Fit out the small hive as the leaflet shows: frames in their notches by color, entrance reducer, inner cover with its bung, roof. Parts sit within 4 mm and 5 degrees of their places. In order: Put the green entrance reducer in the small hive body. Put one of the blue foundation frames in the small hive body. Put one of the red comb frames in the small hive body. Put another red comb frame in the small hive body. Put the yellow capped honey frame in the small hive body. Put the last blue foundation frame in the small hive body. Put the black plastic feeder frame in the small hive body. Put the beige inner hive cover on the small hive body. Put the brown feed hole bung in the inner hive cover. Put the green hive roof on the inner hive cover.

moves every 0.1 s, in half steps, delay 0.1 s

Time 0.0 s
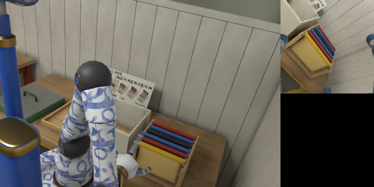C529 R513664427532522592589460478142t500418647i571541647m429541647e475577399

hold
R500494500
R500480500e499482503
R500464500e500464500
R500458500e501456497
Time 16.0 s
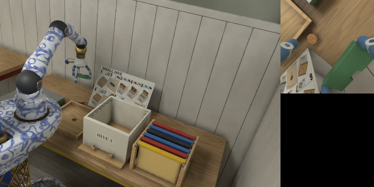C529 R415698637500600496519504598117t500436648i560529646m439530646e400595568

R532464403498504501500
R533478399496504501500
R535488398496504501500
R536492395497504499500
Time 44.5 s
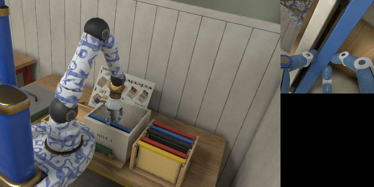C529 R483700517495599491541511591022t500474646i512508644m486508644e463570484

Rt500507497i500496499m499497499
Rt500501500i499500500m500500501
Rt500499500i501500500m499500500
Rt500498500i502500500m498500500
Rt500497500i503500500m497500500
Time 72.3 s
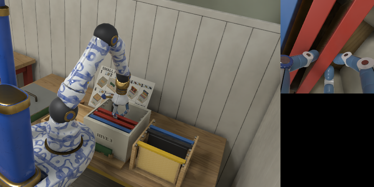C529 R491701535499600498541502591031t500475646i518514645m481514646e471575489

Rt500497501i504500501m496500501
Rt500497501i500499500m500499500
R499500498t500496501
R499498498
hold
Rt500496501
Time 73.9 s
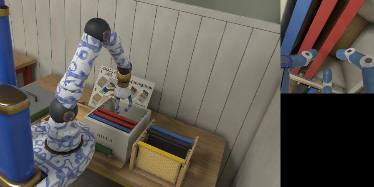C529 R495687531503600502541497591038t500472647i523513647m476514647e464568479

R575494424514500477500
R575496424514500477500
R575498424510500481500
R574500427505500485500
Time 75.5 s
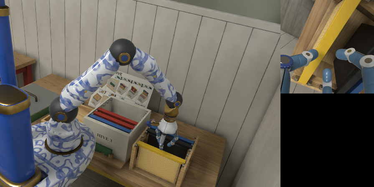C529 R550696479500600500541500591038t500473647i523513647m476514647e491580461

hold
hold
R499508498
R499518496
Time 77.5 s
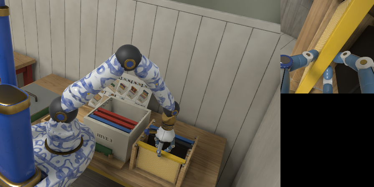C529 R549705478500600500541500591018t500475646i509510643m491510643e496584461

Rt500526487i485484488m516484488
Rt500526487i490484491m510484491
Rt500524488m510483491
Ri491483491m509483491
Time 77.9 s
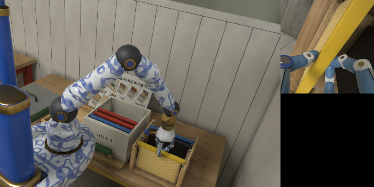C529 R549705478500600500541500591015t500475646i506509642m494509642e496584461

hold
Rt500525488i492482491m508482491
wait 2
R499498498t500526487i493482492m507481492
hold
Ri494481492m505481492
hold
Rt500526486i495481492m504480492
R499494498
R499484498t500527486i497480492m503480492
R499468498
R499454496i498480493m502480493
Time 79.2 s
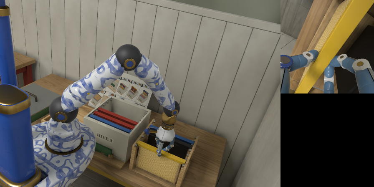C529 R549704479500600500541500591015t500474646i507508643m493508643e494583461

R501428497
R502408499
R500396500
R500390500
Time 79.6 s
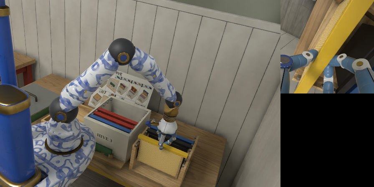C529 R549688478500600500541500591015t500473647i507507643m493507643e485576459

R501388502
R501386502
R496398506
R489410515t500529484
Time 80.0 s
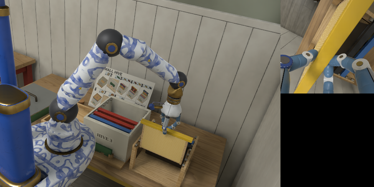C529 R549665478501600500541500591015t500473647i507507643m493507643e476570459

R476432531
R460458551
R447478567
R438492577m501482493
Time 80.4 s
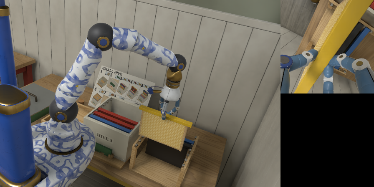C529 R542653487501600500541500591015t500473647i507507643m493507643e468567461

R434498583i499482494m501482494
R433498585
R432498583
R432498583
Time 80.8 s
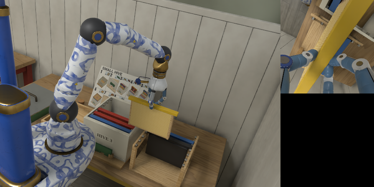C529 R528653505501600500542500591015t500473647i507507643m493507643e461565465

R432498583
R432498583
R434498583501498502500
R434498583
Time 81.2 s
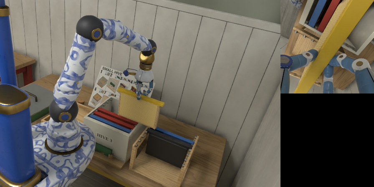C529 R513654523501600499541500591015t500473646i507507643m493507643e459565469

R433500581501500502500
R438500575
R449498561e513508521
R465496542
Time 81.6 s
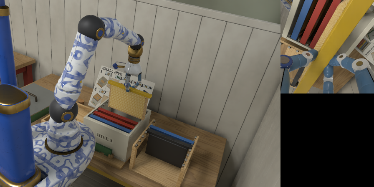C529 R499655540501600499541500591015t500473646i507507643m493507643e461566475

R481496523
hold
hold
hold
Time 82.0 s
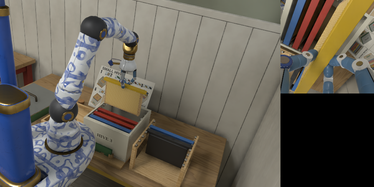C529 R496655545500600500541500591015t500473646i507507643m493507643e461567476

hold
R497504499
R495514498501498502500
R497526497
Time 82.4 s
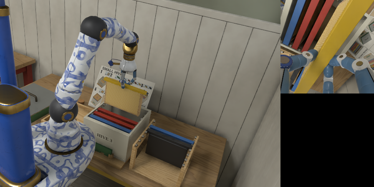C529 R496656544500600500541500591015t500473646i507507643m493507643e461567476

R499536498
R500550500
R500564500
R499576498
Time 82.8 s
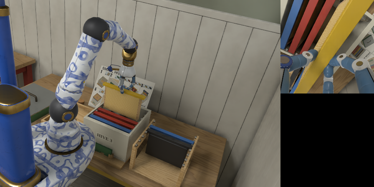C529 R495667544500600500540500592015t500473646i507507643m493507643e465569479

R499582498
R497582499
R497576499
R499558498
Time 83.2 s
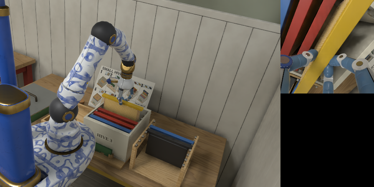C529 R495686544499600500540500592015t500473646i507507643m493507643e472574486

R499536498
R499512498
hold
hold
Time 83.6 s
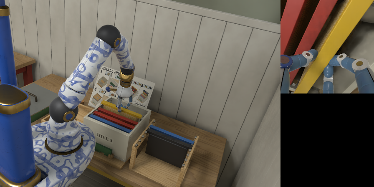C529 R495693544500600500540500592015t500473646i507507643m493507643e474576488

hold
hold
R499504498
R499512498500502500500
R499518498
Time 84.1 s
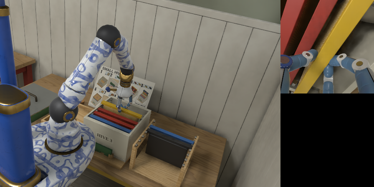C529 R495695544500600500540500592015t500473646i507507643m493507643e474577489

R499520498
R499520498
R500518500
R499510498
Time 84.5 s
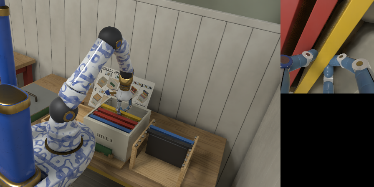C529 R495700544500600500541500591015t500473646i507507643m493507643e476579491

hold
hold
R499502496t500523489i496488495m504488495
Rt500508497i499496499m501496499
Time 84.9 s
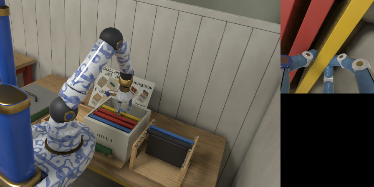C529 R495701544500600500541500591015t500474646i507507643m493507643e477579492

R499500496t500499500i501500500m499500500
Rt500498500i502500500m498500500
Rt500497500i502500500m498500500
Rt500497500i503500500m497500500
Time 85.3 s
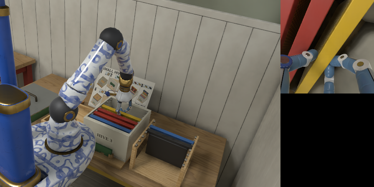C529 R495701544500600500541500591019t500473646i508510643m492510643e477579492

Rt500495500i504500500m496500500
Rt500494500i504500500m496500500
Rt500493501i504499500m496500500
Rt500492501
Rt500491501m499499500
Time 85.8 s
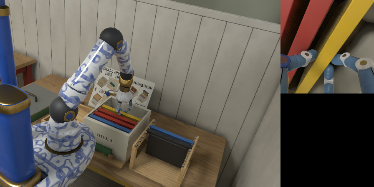C529 R495701545500600500541500591023t500473645i512510643m488510643e477579492

R498500494t500491502m501500500
Rt500490502
R498498494t500490502i499500500m501500500
Rt500489502
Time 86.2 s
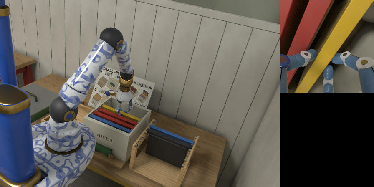C529 R495701545500600500541500591024t500471645i513509643m488510643e477579492

hold
Rt500489502i499500500
hold
Rt500488503
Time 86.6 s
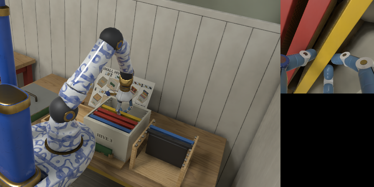C529 R495700545500600500541500591024t500470645i512510643m488510643e477579492

R497498493
R497490493
R497478493i499500500m501499500
R497456493
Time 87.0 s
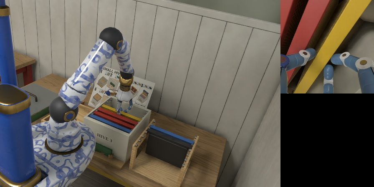C529 R495699545500600500541500591026t500468647i512510643m488510643e476578490

R501440493502500499500
R517446489505500496500t500501500i503501501m497501501
R534462484505500491500t500509499i509503502m491504502
R561480475512500487500t500512499i510503503m490504503
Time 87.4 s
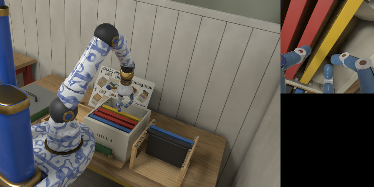C529 R498688543502600503541497591031t500461648i512510644m488510644e471573484

R583490464516500481500t500510499i508503502m492503502
R593494458517500478500t500506499i505502501m495501501
R593496458517500478500
R591498459513502480500
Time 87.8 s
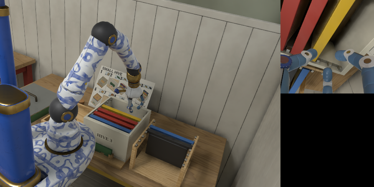C529 R516686536516598514539481590036t500472647i522513646m478513646e471571476

R589500460508502484500
R588502462500500494500e543516478
R591504463493500505500
R595508462488500513500
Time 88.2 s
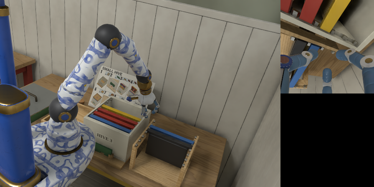C529 R536686527523596517538475589037t500473647i522514646m477513646e481574472

R595508464484500519500
R597510463483502522500
R593512463483502522500
R572522471487500516500
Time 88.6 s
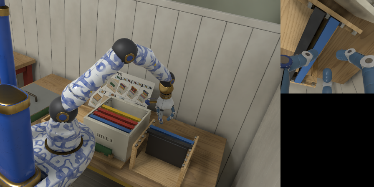C529 R556688519507600506541492591037t500473646i522514646m477513646e498588472

R548530481491500510500
R526534490495500504500
R509534496
R500522500499500498500
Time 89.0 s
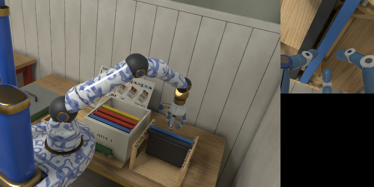C529 R565694515499600500541500591037t500473646i522514646m477513646e505597474

hold
hold
hold
hold
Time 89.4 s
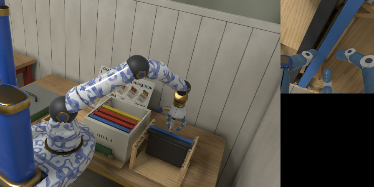C529 R565696515500600500541500591037t500473646i522514646m477513646e505597474

hold
R502512499
R502524499
R502532499
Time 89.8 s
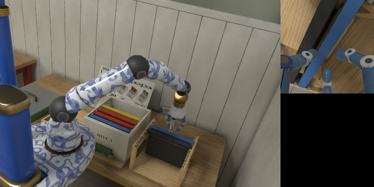C529 R565698515500600500541500591037t500473646i522514646m477513646e506599474

R501534497
R501528497
R500516500
R499508498
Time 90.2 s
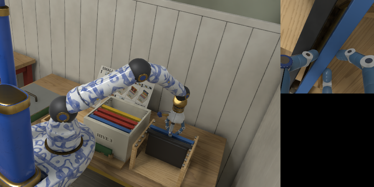C529 R566704515500600500541500591036t500475646i522514646m477513646e508601475

Rt500498501
R499504498i499499500m502499500
Ri497498500m499500500
hold
Ri497498500
Ri497497500
Ri496497500
Ri496497500
